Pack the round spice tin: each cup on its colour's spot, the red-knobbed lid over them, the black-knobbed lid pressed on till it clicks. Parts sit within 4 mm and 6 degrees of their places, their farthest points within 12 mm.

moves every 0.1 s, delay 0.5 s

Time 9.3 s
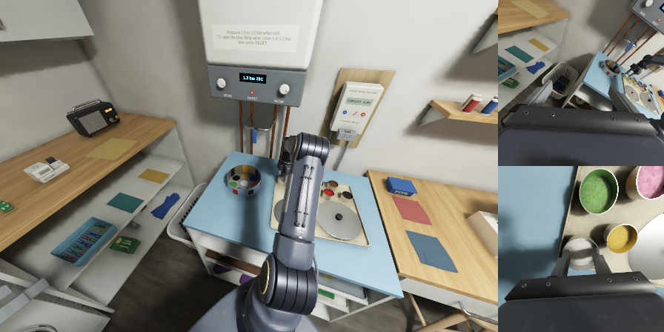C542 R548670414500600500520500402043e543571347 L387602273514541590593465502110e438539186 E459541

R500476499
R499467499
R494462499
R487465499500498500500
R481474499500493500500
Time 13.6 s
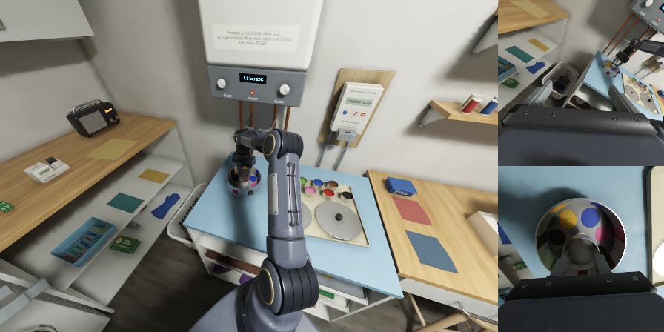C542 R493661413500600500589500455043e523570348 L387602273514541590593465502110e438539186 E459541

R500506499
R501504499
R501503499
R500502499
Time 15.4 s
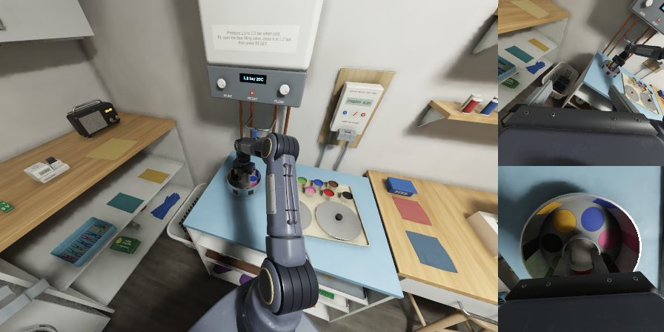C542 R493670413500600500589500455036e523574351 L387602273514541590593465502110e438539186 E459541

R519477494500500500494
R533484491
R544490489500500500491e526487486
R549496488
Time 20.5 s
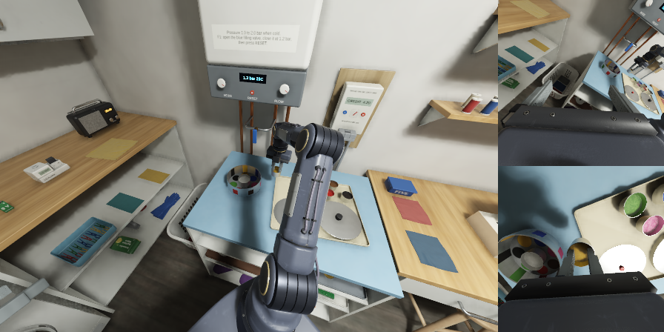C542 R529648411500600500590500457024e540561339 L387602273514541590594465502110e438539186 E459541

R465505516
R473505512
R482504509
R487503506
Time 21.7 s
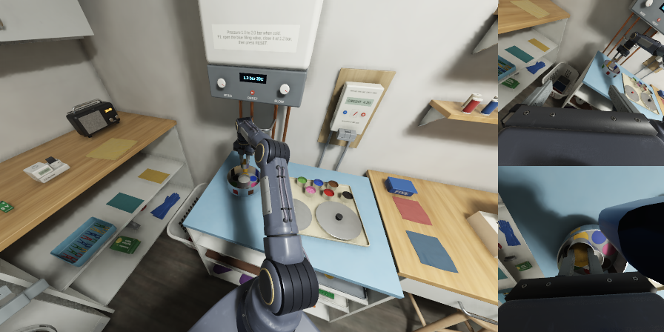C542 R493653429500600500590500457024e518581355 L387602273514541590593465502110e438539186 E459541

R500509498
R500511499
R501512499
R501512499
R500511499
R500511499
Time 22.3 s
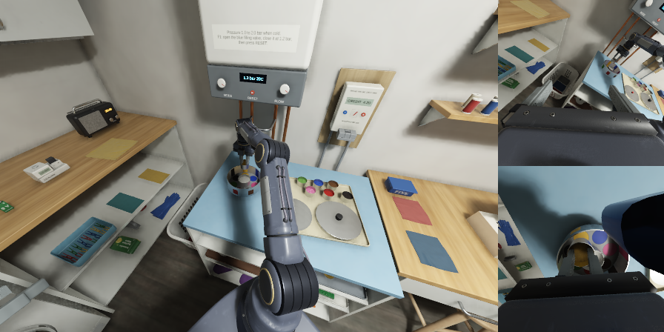C542 R493655428500600500590500457024e518582355 L387602273514541590593465502110e438539186 E459541

R501511499e502506503
R501511499e503506503
R500510499e501506503
R499509499
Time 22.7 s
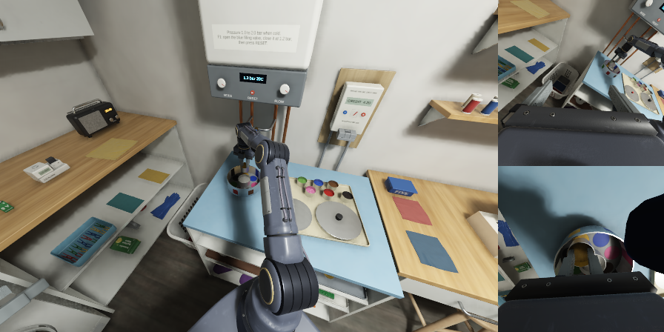C542 R493660428500600500590500457024e518584356 L387602273514541590593465502110e438539186 E459541

R500507499
R501505499
R501503499
R500502499
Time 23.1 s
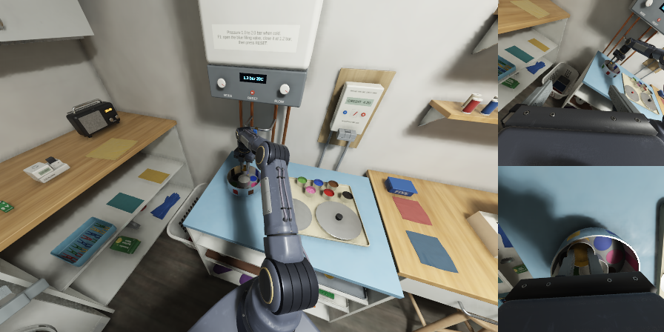C542 R493666428500600500590500457024e519586357 L387602273514541590594465502110e438539186 E459541

R500501499
R500500499500500499494
R501500499
hold
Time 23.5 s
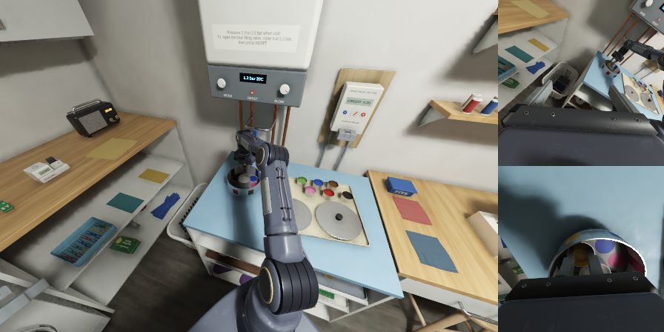C542 R493669428500600500590500457024e519587358 L387602273514541590593465502110e438539186 E459541

R500501499
hold
R500499500
hold
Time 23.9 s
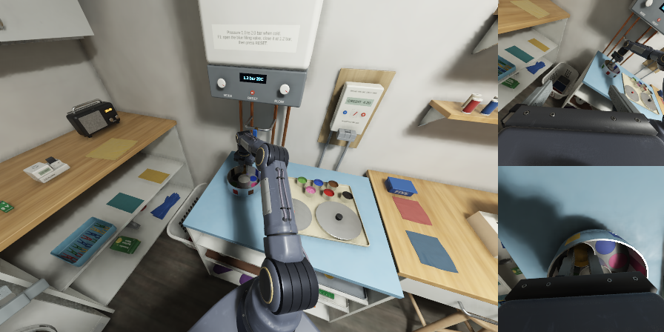C542 R493670428500600500590500457024e518588358 L387602273514541590593465502110e438539186 E459541

hold
hold
R500494499
R500487499
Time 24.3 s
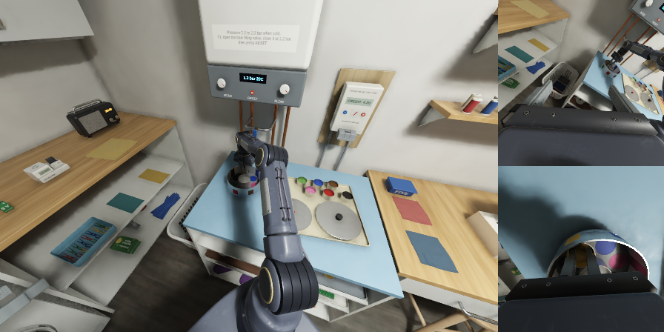C542 R493670428500600500590499457018e518588358 L387602273514541590593465502110e438539186 E459541

R501477498
R503470497
R510471493500501501500
R520477487500502500500
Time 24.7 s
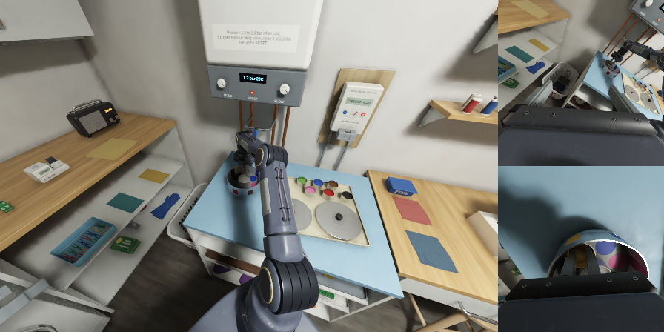C542 R493669428500600500590499457018e518588358 L387602273514541590593465502110e438539186 E459541

R533484481500504500500
R543491477500505500500
R547497477500506500500
R549499479500506500497
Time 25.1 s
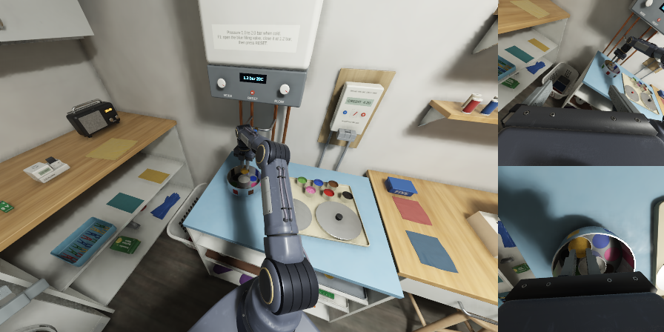C542 R495659427500600500590500457018e520581355 L387602273514541590593465502110e438539186 E459541

R549499482500505500500
R550499484500505500500
R551500487500505500500
R551500490500505500500e522497491
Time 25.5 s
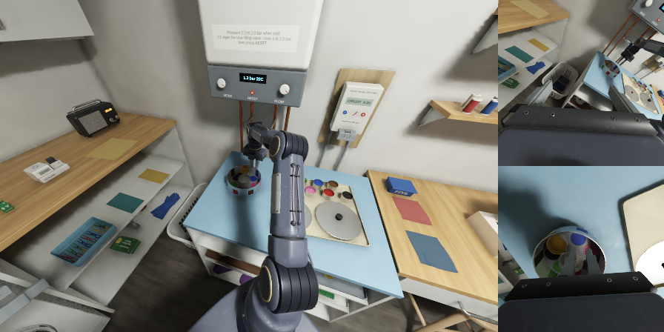C542 R512654419500600500587500450018e531569347 L387602273514541590593465502110e438539186 E459541

R552501492500505500500
R554503494500505500500
R553506497500506500500
R549509499500505500500
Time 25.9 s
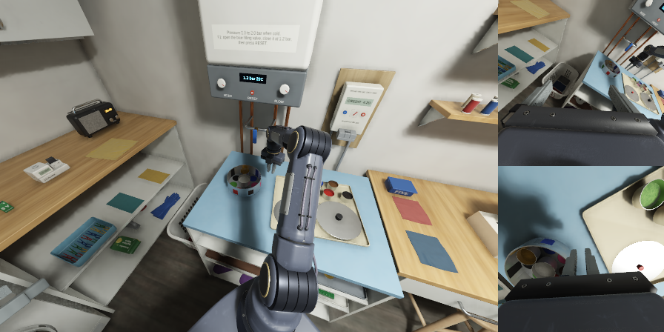C541 R534655412500600500582500443015e541563341 L387602273514541590593465502110e438539186 E459541

R539511500500504500500
R529511501500503499497
R519508501500502499500
R513505500500502500497
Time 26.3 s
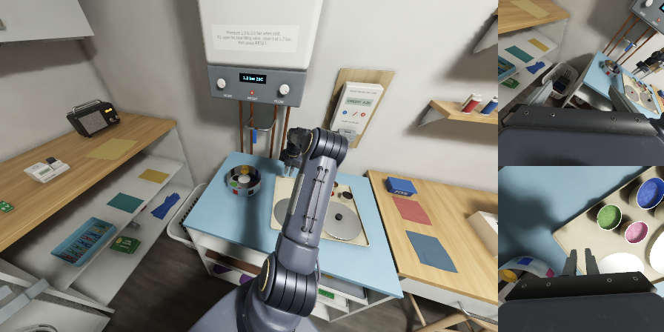C541 R557656410500600500578500437015e550565339 L387602273514541590593465502110e438539186 E459541

R507503500500501500497
R504501500
hold
hold
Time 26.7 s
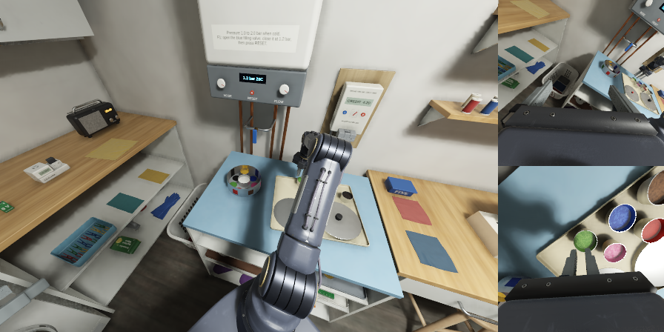C542 R571661411500600500575500433015e554570341 L387602273514541590593465502110e438539186 E459541

hold
R501504499
R502509499
R501513498
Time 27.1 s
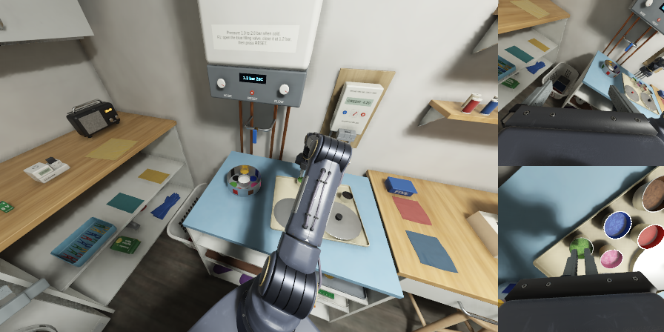C542 R573662411500600500574500433012e555571342 L387602273514541590593465502110e438539186 E459541

R500514499
R500511499
R500507499501500500516
hold
R500501499
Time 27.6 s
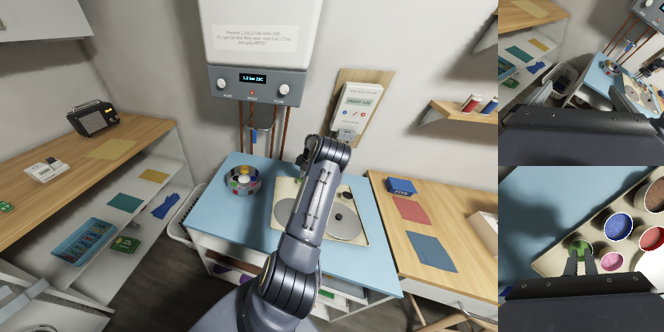C542 R573666411500600500574500433012e555573343 L387602273514541590594465502110e438539186 E459541

hold
hold
hold
hold
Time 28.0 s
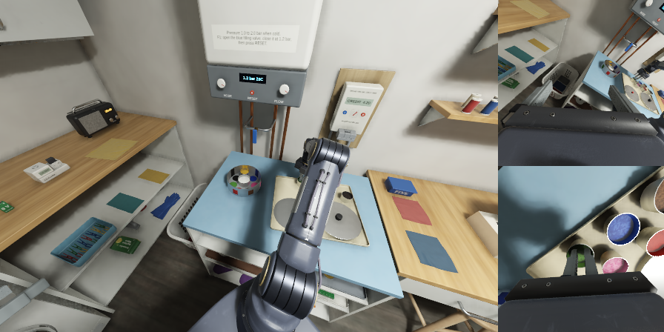C542 R573670411500600500574500433012e556574344 L387602273514541590594465502110e438539186 E459541

hold
hold
R500493499
R500485499
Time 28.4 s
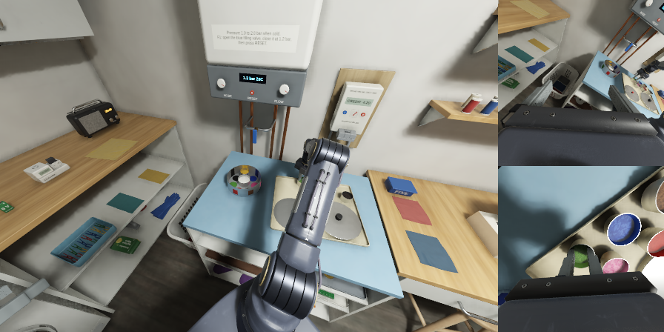C542 R573670411500600500574500433024e556575344 L387602273514541590593465502110e438539186 E459541

R500473499
R498464498
R491462498
R482465499
R467475499
R455486498
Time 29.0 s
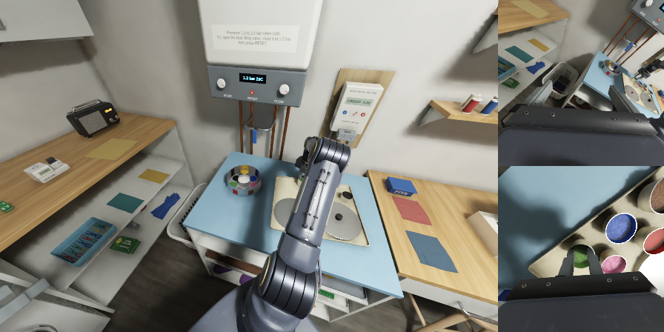C542 R573664411500600500574500433024e555572342 L387602273514541590594465502110e438539186 E459541

R448494498e486490497
R446497499
R445499499
R446499499
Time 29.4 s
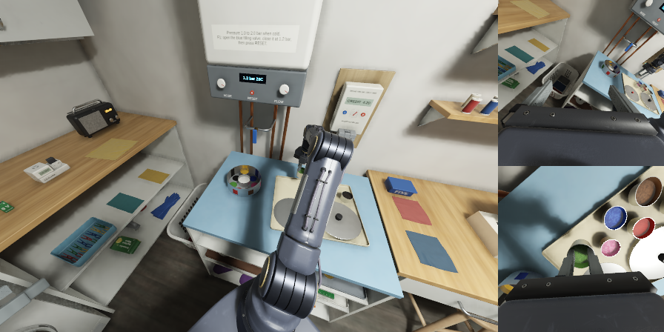C541 R565650411500600500574500433024e551565339 L387602273514541590594465502110e438539186 E459541

R445500499
R445500499
R445499499
R446499498
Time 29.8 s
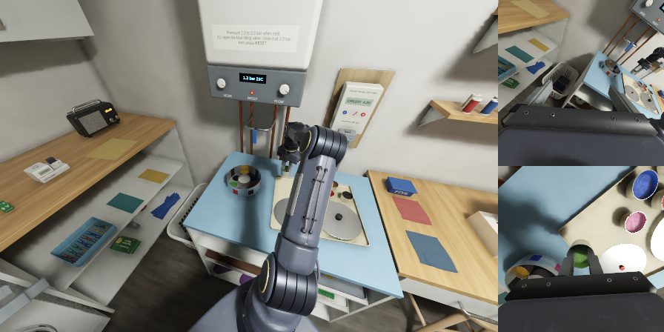C542 R542649411500600500574500433024e544561338 L387602273514541590594465502110e438539186 E459541

R446499499
R447501499
R448503499
R450504499
